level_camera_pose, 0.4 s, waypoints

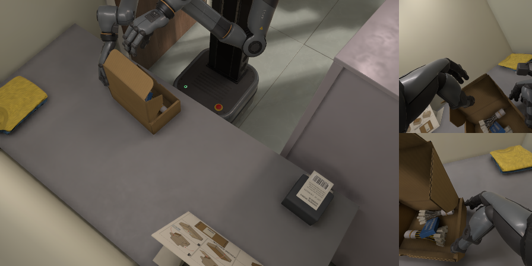R -292 1074 783, 56 72 -42, -79 30 -53, 96, tips 17 -13 121, 29 104 124, 6 107 125, -18 107 121. L -197 862 747, -37 88 -30, 62 48 63, 44, tips 16 -16 123, 26 -77 125, 6 -77 125, -15 -77 121. Base. Camera 1146, 1 89 45, 100 -1 0
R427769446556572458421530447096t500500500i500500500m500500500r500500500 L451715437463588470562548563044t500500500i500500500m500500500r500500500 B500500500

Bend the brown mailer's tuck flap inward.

R427771446554573458420528447088t489507500i500502499r500500499 L444714430483598489568520570044 B500500501
